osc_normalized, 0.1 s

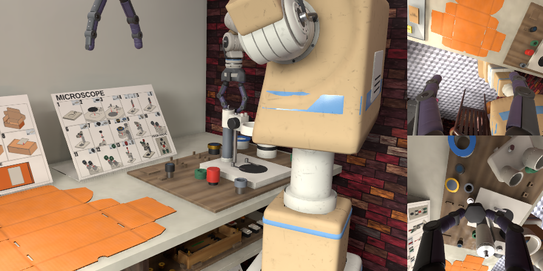R 381 -377 200, 0 0 -100, -100 7 0, 35, tips 0 -26 145, 0 26 146. L 350 289 439, 0 0 -100, 0 -100 0, 126, tips 0 75 146, 0 -74 147. Base. Camera -192 939 452, 45 -86 -24, -88 -47 1

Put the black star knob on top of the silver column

[-0.016, 0.012, 0.046, 0.001, -0.002, 0.203, 0.67, 0.000, 0.000, 0.000, 0.000, 0.000, 0.000, 0.000, 0.000, 0.000, 0.000, 0.000, 0.000, -1.00, 0.000, 0.000, 0.000, 0.000, 0.000, 0.000, 0.000, 0.000, 0.000]
